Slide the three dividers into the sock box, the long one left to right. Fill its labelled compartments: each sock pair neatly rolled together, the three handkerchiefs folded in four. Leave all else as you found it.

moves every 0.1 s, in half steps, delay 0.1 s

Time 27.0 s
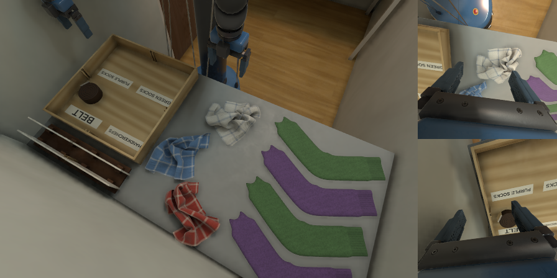C568 R373632417500600500587500451094e425597472 L509629367500600500587500451094e522593443

hold
B502505500
B508517500
B515530500
B520539500
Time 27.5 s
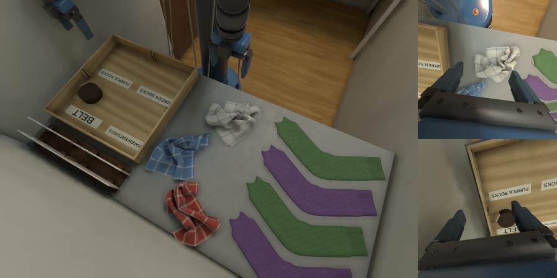C568 R376632412500600499587499451094e430597466 L512629363500600499587499451094e526593437

B520540500
B516532500
B509517500
hold
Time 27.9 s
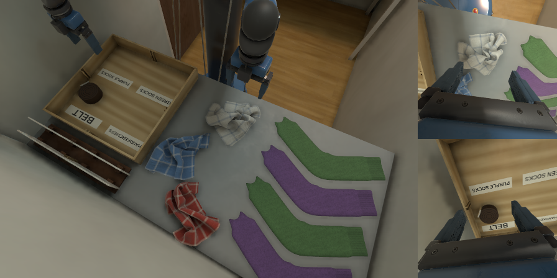C568 R387632395499600501587501451094e438597453 L523631346499600501587501451094e534593424

hold
hold
hold
hold
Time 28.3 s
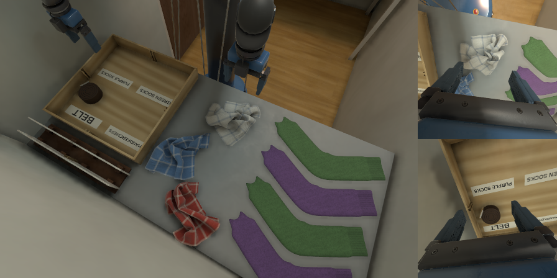C568 R384632400500600499587499451094e438597453 L520629350500600499587499451094e534593424

hold
hold
hold
hold
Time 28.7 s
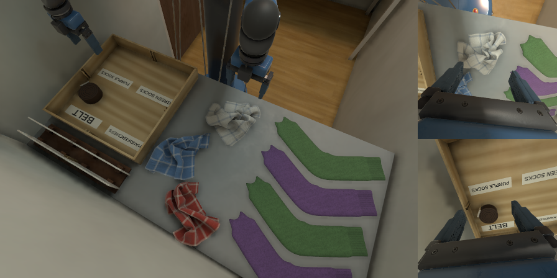C568 R386632397500600500587500451094e438597453 L522630348500600500587500451094e534593424

R497500501500498500496 B500500500
R502500480499486502500
R505498459499474502492
R503498451499470502500
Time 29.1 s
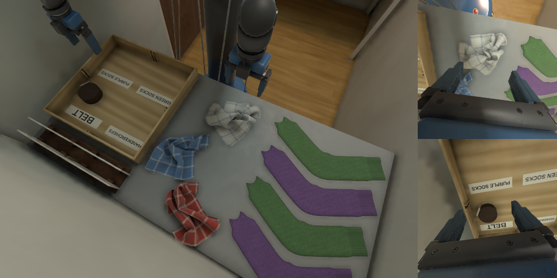C568 R386632394499600500592500460086e436597451 L521630348500600500587500451094e534593424

R499498453499470502495
R497500457499468502500
R496498456497468501496
R498498452497470501500
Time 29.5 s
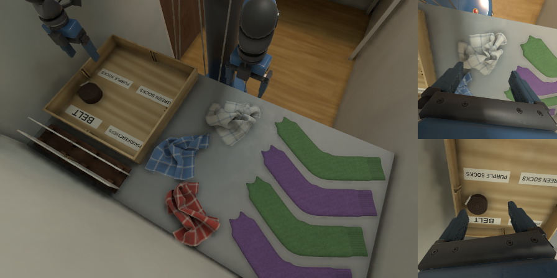C568 R385632384498600498599501483077e432597445 L521629348500600500587500451094e534593424

R501498450499470502495
R501496447498470503500
R500496449496470502496
R499498451497468501500
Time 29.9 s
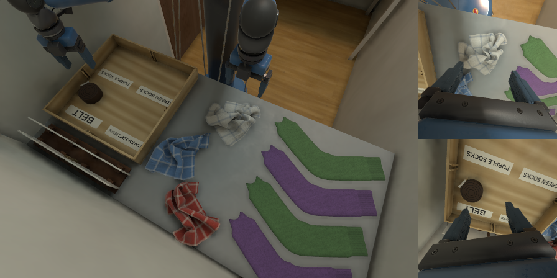C568 R385631372497600497600503506068e428596439 L521630348500600500587500451094e534593424

R498498448499468502496
R496496447499470502500
R497496445499470502496
R499496446497470501500
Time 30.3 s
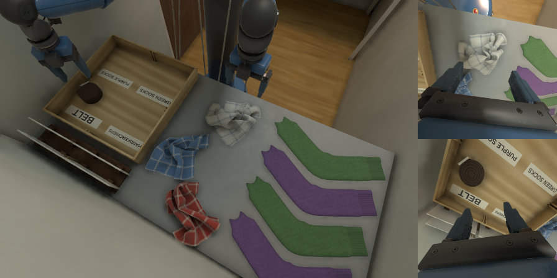C568 R384631360497600496595504530060e424594430 L521629348500600500587500451094e534593424

R500496444496468502495
R497494445498470503500
R495492444498472503495
R496490442498474503500
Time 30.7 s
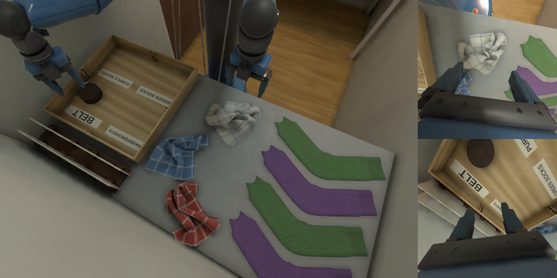C568 R384630348496600493586506551050e421591421 L521630348500600500587500451094e534593424

R496488440500474504495
R496486440500472504500
R496486440499472502495
R494484439499474502500
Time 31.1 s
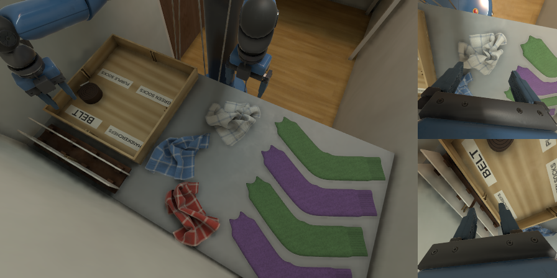C568 R383627335496600493573508568040e418586410 L521630348500600500587500451094e534593424

R495480437498474503495
R495480437498472503500
R493480436498472503495
R494478434498474503500
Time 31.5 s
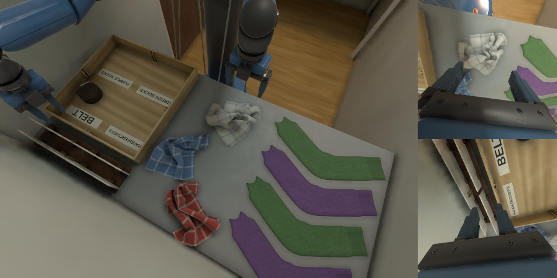C568 R382623321495599491557510581030e415578399 L521630348500600500587500451094e534593424

R495478437498474503500
R497486461498484503500
hold
R499500502500500500500
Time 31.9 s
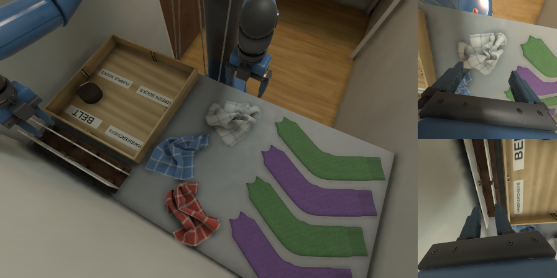C568 R381620312494599490547512588030e413572392 L521630348500600500587500451094e534593424

hold
hold
hold
R501508498e500508500 L500508500e500508500
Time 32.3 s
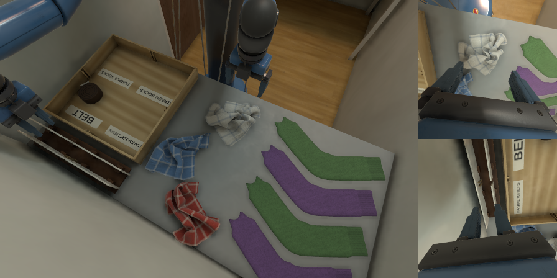C568 R381620312494599490547512588030e413572392 L521630348500600500587500451094e534593424

R500522500e500522500 L500522500e500522500
R500536500e500536500 L500536500e500536500
R500548500e502542501 L500548500e499540502
R500550500e502542501 L500550500e501540503
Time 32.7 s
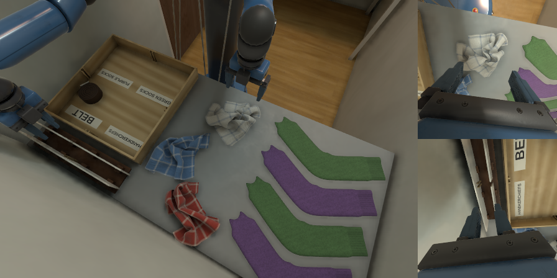C568 R381628312494599490547512588030e413579392 L521637348500600500587500451094e534600424

R500542500e502542501 L500542500e499540502
R500540500e500542500 L500540500e500540500
R500538500e500542500 L500538500e500540500
R500540500e500542500 L502540501e500540500
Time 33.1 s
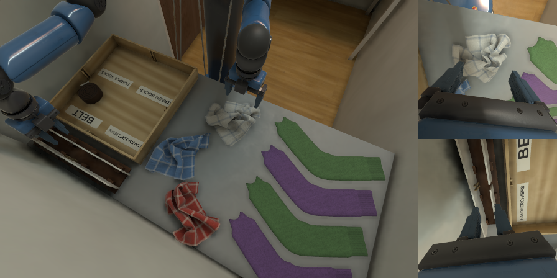C568 R381638312494599490547512588030e413588392 L521647348500600500587500451094e534609424

R500540500e500542500 L500540500e500542500
R500538500e500542500 L500538500e500542500
R500530500e500540500 L500530500e499542497
R500516500e500528500 L500516500e499530497
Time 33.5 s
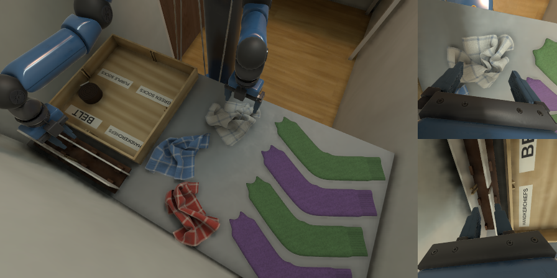C568 R381646312494599490547512588030e413597392 L521655348500600500587500451094e534618424

hold
hold
R501500503
hold
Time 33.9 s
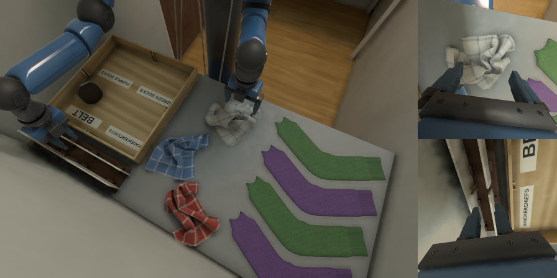C568 R381646312494599490547512588030e413598392 L521656348500600500587500451094e534620424

R500502500500500500497
R499502497500500500497
R497504494
R496504491499500502500
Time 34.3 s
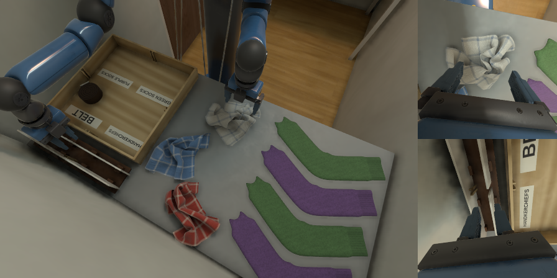C568 R381647311494599490547512588027e413598391 L521656348500600500587500451094e534620424

R496504491
R499504490497500501500
R499504490
R498506492
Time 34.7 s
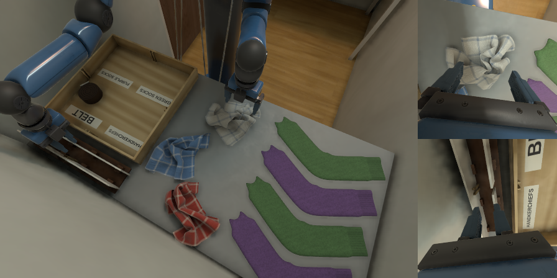C568 R380648309494599488547513587027e412596390 L521656348500600500587500451094e534620424

R496506491497500501500
R496504491
R496504491499500502497
R497504489499500502497
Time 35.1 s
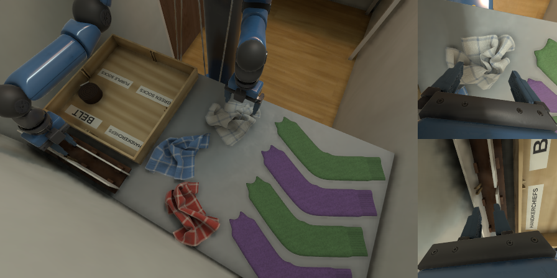C568 R379649307493599487547515587027e412595389 L521656348500600500587500451094e534620424

R499506490
R497506489497500501500
R496504491
R496504491
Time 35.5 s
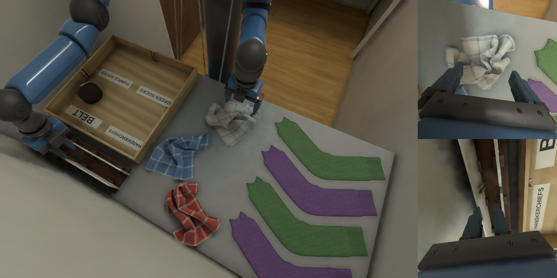C568 R379651305493599486546516587024e412593387 L521656348500600500587500451094e534620424

R497504489
R497504489497500501500
R498506492
R498506492
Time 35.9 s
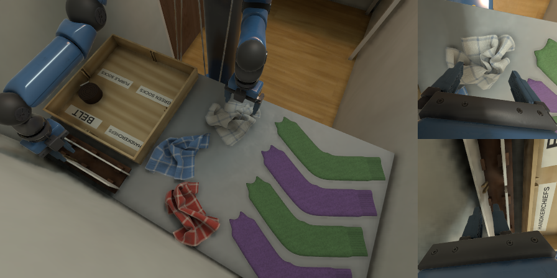C568 R378652302492599485546517587024e411592386 L521656348500600500587500451094e534620424

R498502492499500502500
hold
hold
hold
R500502500
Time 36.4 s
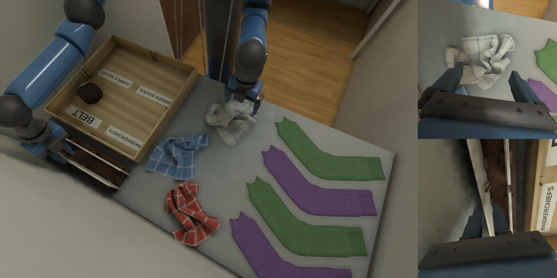C568 R378652301492598485546517587024e411591385 L521656348500600500587500451094e534620424

R498506499
R498510499
R498512499
R500510500500498500497
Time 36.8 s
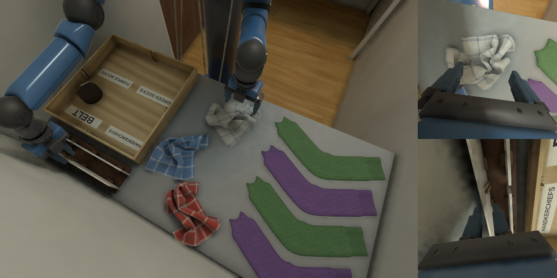C568 R377654301492598485546517587024e411590384 L521656348500600500587500451094e534620424

R500510500500498500497
R498510499
R499510497
R499510497
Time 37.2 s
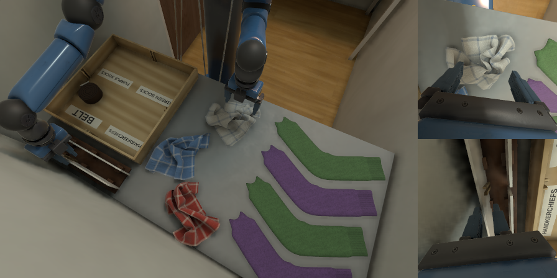C568 R377656301492598485546517587024e410589384 L521656348500600500587500451094e534620424

R499510497
R498510499
R498510499
R498510499
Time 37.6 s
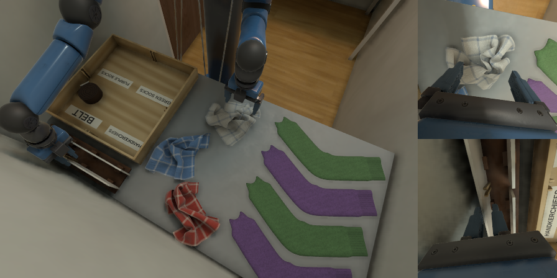C568 R377659300492598485546517587021e410587383 L521656348500600500587500451094e534620424

R500506500
hold
R501500498498500499500
hold
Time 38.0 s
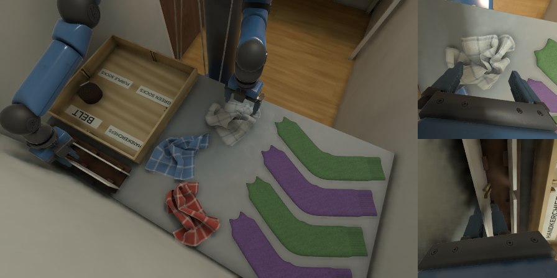C568 R377660300492598485546517587021e410587383 L521656348500600500587500451094e534620424

R499500502500500500497
hold
hold
hold
R500498500500500500497
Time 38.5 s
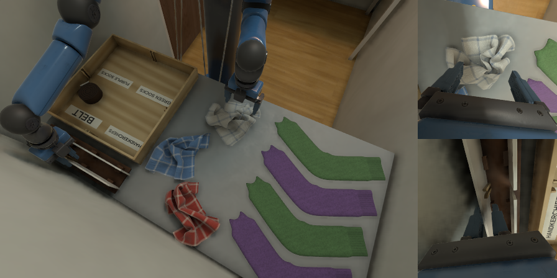C568 R377660300492598484546518587018e410587383 L521656348500600500587500451094e534620424

hold
R500500500500500500497
hold
R500500500500500500497
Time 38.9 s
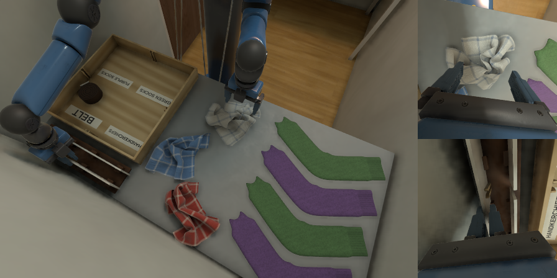C568 R377660300492598484546517587013e410587383 L521656348500600500587500451094e534620424

hold
R502498501500500500497
hold
hold
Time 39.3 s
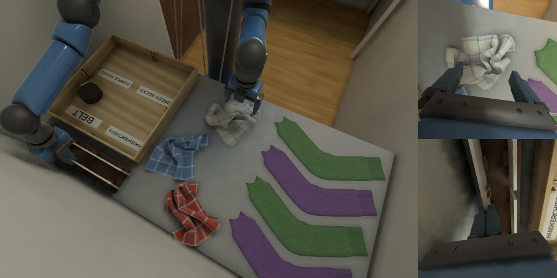C568 R377660300492598484546517587006e410587383 L521656348500600500587500451094e534620424

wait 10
R500494500500500500497
R502490501
R502486501
R501486503499500502504
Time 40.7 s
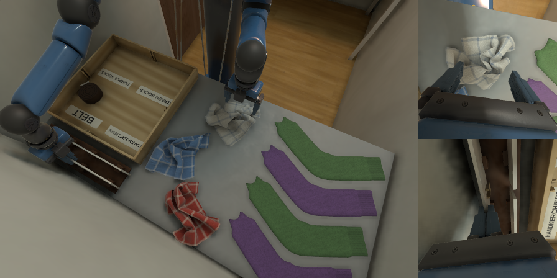C568 R377659300492599485546517587006e410588383 L521656348500600500587500451094e534620424

R499486502
R500486500
R500486500497500501504
R502488501498500499500
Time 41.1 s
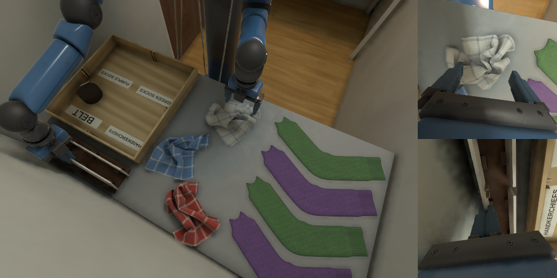C568 R377657301491598485546517587005e411589384 L521656348500600500587500451094e534620424

R502486501
R502484501 L501500503
R499486502
R501494503
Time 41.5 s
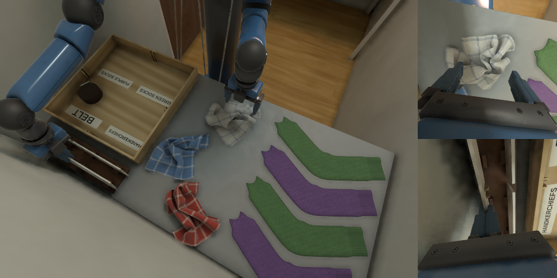C568 R377654301492598484546518587005e411590385 L521656348500600500587500451094e534620424

hold
hold
hold
hold
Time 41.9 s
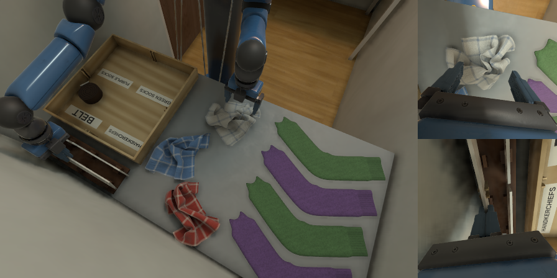C568 R377654301492598484546518587005e411590385 L521656348500600500587500451094e534620424

hold
hold
hold
hold
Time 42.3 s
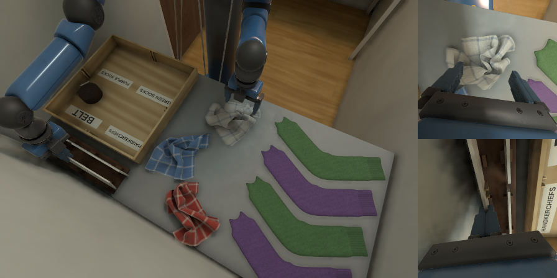C568 R377654301492598484546518587004e411590385 L521656348500600500587500451094e534620424

hold
hold
R500496500 L500498500
R500488500e500490500 L500490500e500490500
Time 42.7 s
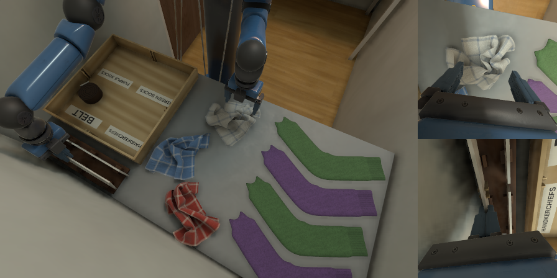C568 R377654301492598484546518587004e411590385 L521656348500600500587500451094e534620424

R500474500e500476500 L500476500e500476500
R499460502e500464500 L500462500e500464500
R499448502e502460501 L502450501e499460497
R502446501e502460501 L502448501e499460497
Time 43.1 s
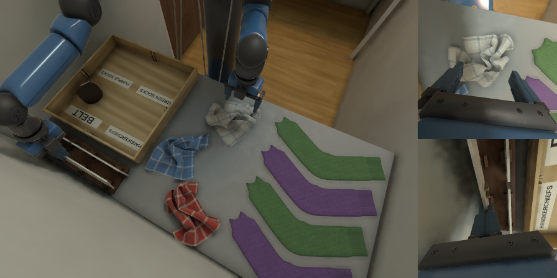C568 R377647301492598484546518587004e411583385 L521649348500600500587500451094e534613424

R502454501e500460500 L500456500e499460497
R500458500e500460500 L500458500e501460498
R500462500e500460500 L500460500e500460500
R500462500e500460500 L500462500e500460500
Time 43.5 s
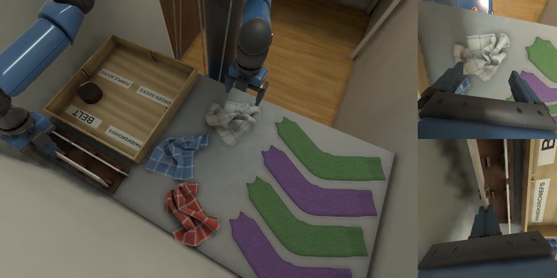C568 R377637301492598484546518587004e411574385 L521639348500600500587500451094e534604423

R499460502e500460500 L500462500e500460500
R499460502e500460500 L499462502e500460500
R500466500e500460500 L499468502e501458503
R502482501e501470498 L502482501e500468504
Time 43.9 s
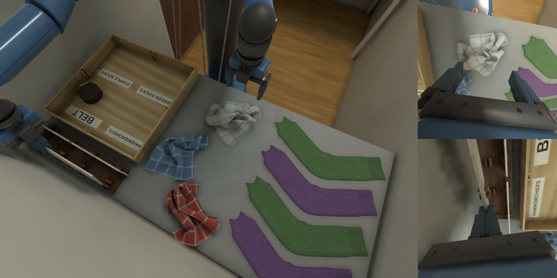C568 R377629301492598484546518587004e411565385 L521631348500600500587500451094e534595423

hold
hold
hold
hold
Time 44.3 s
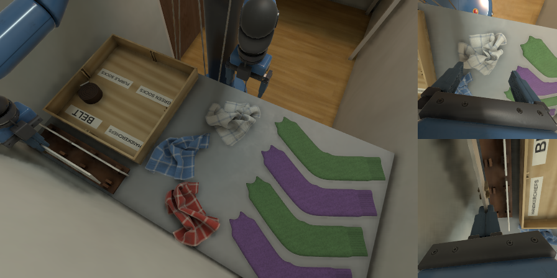C568 R377627301492598484546518587004e411564385 L521630348500600500587500451094e534593424

R501498503500500500490
R510500519502500501500
R522502538504500500500
R527504546504500498500
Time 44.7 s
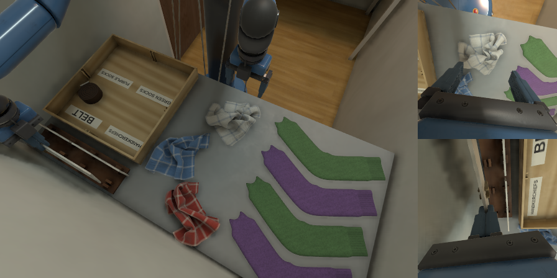C568 R379628304492599485546517587004e413569388 L521630348500600500587500451094e534593424

R525504545504500498500
R525506545505500499500
R525506545505500499500
R525508545504500498500
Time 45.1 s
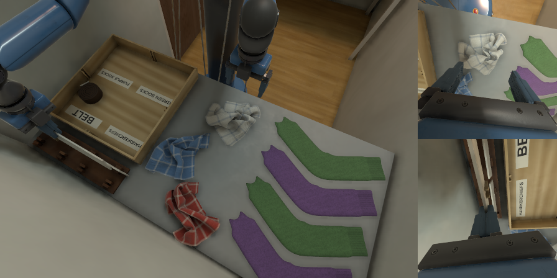C568 R385629314493599488546513588004e416577397 L521629348500600500587500451094e534593424

R525508545504500498500
R524508546505500499500
R524508546505500499500
R525508545504500498500
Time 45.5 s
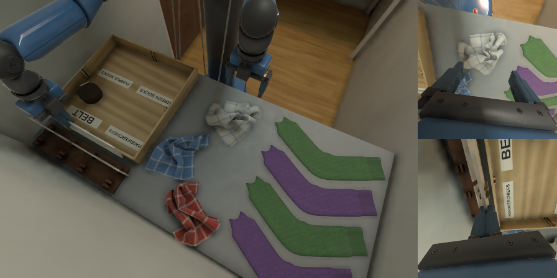C568 R390631324495599491546510588004e420583405 L521630348500600500587500451094e534593424

R525508545504500498500
R525508545
R525508545503500499500
R525508545503500499500
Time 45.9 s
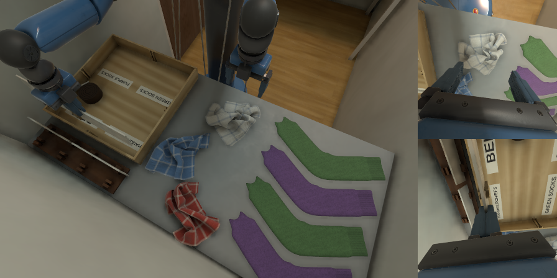C568 R395633334496600493547508588004e423588413 L521630348500600500587500451094e534593424

R523508544503500499500
R523510544503500499500
R524510546504500498500
R524510546
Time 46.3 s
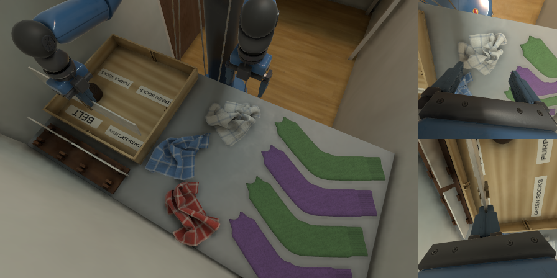C568 R401635343497600495547506588004e427592422 L521630348500600500587500451094e534593424

R523510544503500499500
R523512544503500499500
R524512546503500499500
R524510546503500499500
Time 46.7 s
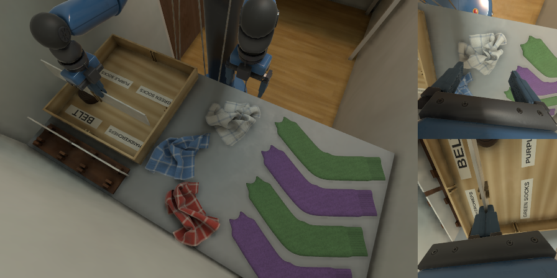C568 R406638353498600497547504588004e430595431 L521629348500600500587500451094e534593424

R522510545503500499500
R522512545503500499500
R524512546503500499500
R524512546504500498500
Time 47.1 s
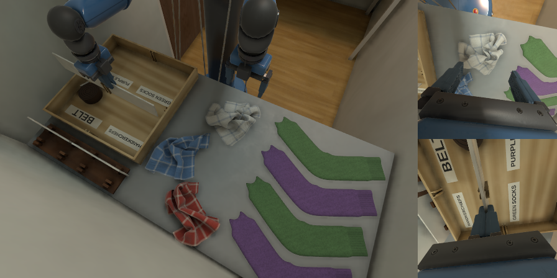C568 R411640363498600499547502588004e433597441 L521629348500600500587500451094e534593424

R522512543
R513508526
R505502507
hold
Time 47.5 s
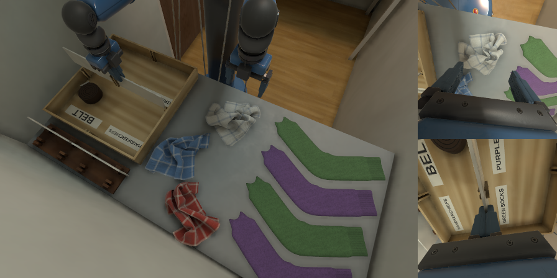C568 R415643371499600500547500588004e435597447 L521629348500600500587500451094e534593424

hold
hold
hold
R499500502499500497500
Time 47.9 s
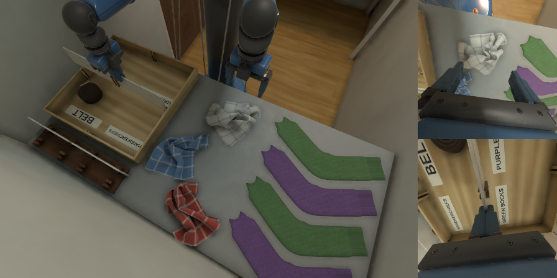C568 R415643370500600500547500588004e435597447 L521630348500600500587500451094e534593424

R500500500498500496500
R500502500497500494500
R500502500497500494500
R500502500497500494500
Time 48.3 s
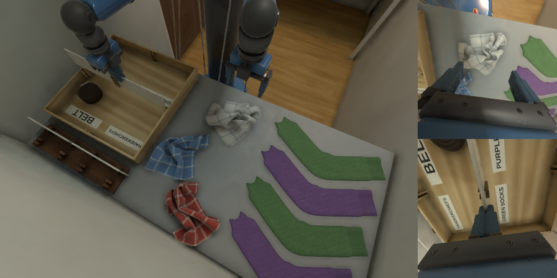C568 R415643370504600498547500588004e435597447 L521629348500600500587500451094e534593424

R500502500498500496500
R500502500498500496500
R499502502498500496500
R499500502498500496500
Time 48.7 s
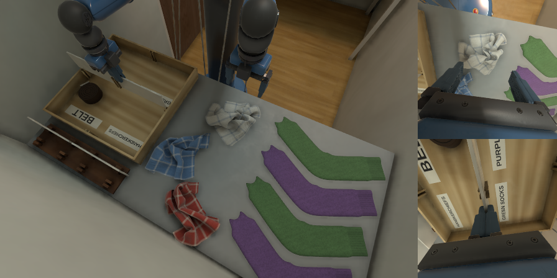C568 R415644370507600496547500588004e435597448 L521629348500600500587500451094e534593424

hold
hold
R500500500
R500502500
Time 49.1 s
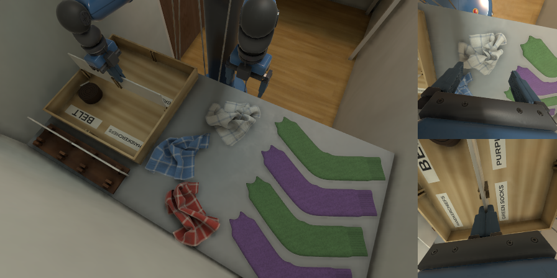C568 R415644370509600495547500588004e435597448 L521629348500600500587500451094e534593424

R500504500
R500506500
R500508500
R500508500
